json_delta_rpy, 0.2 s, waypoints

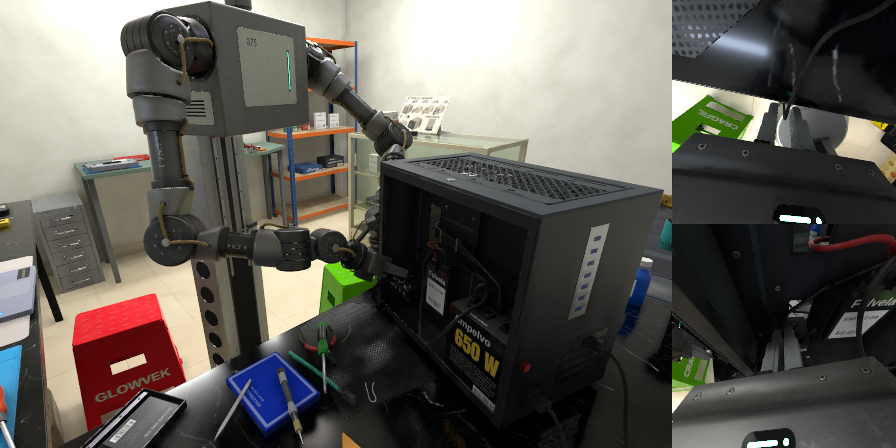R 508 -38 910, 62 63 -48, 77 -60 21, 4. L 397 141 756, 10 -4 -99, -37 -93 0, 18. Base. Camera 730 -763 1321, -45 82 -36, 88 47 -2

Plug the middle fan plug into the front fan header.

{"right": {"position": {"x": -0.6, "y": 0.7, "z": -1.4}, "rotation": {"roll": 5.8, "pitch": 0.6, "yaw": 0.6}, "grip": 0.00}, "left": {"position": {"x": 0.1, "y": 0.3, "z": 0.2}}}
